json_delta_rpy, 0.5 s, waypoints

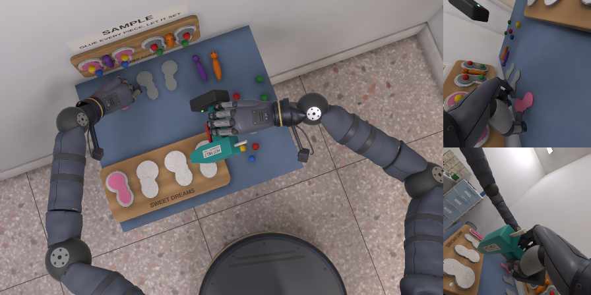R 540 117 944, 13 70 -70, -14 71 69, 22, tips 15 26 125, 21 64 125, 4 63 125, -13 61 122, -29 60 109. L 694 365 796, 49 11 -87, -22 98 0, 19, tips 17 -23 106, 17 -71 108, 6 -43 74, -10 -40 66, -21 -39 60. Base. Camera 318 136 2164, 14 -2 -99, -13 -99 0

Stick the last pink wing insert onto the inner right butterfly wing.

{"right": {"position": {"x": -0.4, "y": -0.2, "z": 1.4}, "rotation": {"roll": 0.5, "pitch": 0.2, "yaw": 0.1}, "grip": 0.07, "thumb": {"thumb_x": -1.1, "thumb_y": 34.1, "thumb_z": -13.0}, "index": {"index_x": -0.6, "index_y": -14.2, "index_z": -4.9}, "middle": {"middle_x": 0.2, "middle_y": -7.9, "middle_z": -2.8}, "ring": {"ring_x": 1.2, "ring_y": -5.1, "ring_z": -2.0}, "little": {"little_x": 0.2, "little_y": -1.2, "little_z": -0.3}}, "left": {"position": {"x": -1.5, "y": -0.2, "z": -15.4}, "grip": 0.10, "thumb": {"thumb_x": 1.0, "thumb_y": -5.5, "thumb_z": 0.1}, "index": {"index_x": 1.1, "index_y": 8.7, "index_z": 0.0}, "middle": {"middle_x": 0.0, "middle_y": 0.0, "middle_z": 0.1}, "ring": {"ring_x": -0.1, "ring_y": -0.1, "ring_z": -0.1}, "little": {"little_x": 0.3, "little_y": 0.1, "little_z": 0.1}}, "base": {"forward": 0.0, "left": 0.0, "turn_left": -0.1}}
